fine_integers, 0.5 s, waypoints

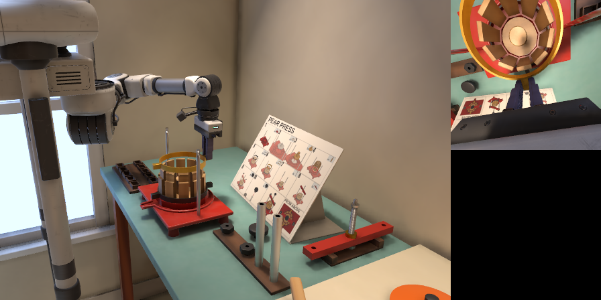R 594 22 937, -1 1 -100, 3 100 1, 13. Base. Camera 57 -1007 1349, 48 82 -32, 87 -50 2
59389,2162,93711,-518,-31335,-136,1347,0,0,0

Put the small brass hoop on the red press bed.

59311,2498,91663,-508,-31160,-178,49,-52,20,2
